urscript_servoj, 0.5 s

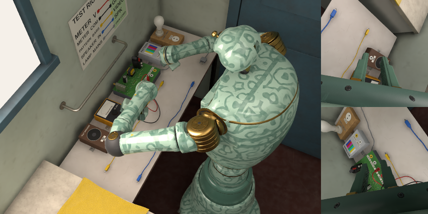R joints 53 21 -64 101 93 -161 53, 482 -164 255, 34 -43 -84, -88 17 -44, 26. L joints 75 38 -93 115 108 -146 76, 422 247 259, 24 52 -82, 79 39 48, 26. Torso joints 437. Base. Camera -267 835 1684, 36 -44 -82, -80 -60 -3
servoj([0.9336, 0.3643, -1.1203, 1.7682, 1.6315, -2.8074, 0.9186]) # right
rq_move(195) # right
servoj([1.3007, 0.6681, -1.6181, 2.0118, 1.8798, -2.5427, 1.3195]) # left
rq_move(195) # left
set_torso([0.437])
set_base([0.000, 0.000, 0.0000])

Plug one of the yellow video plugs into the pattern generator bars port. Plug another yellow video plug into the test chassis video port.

servoj([1.2133, 0.1478, -1.2331, 1.1924, 1.7778, -2.5727, 0.2014]) # right
servoj([1.3790, 0.6966, -1.5913, 1.6319, 2.0526, -2.4679, 0.5062]) # left
set_torso([0.436])
set_base([0.000, 0.000, -0.0004])
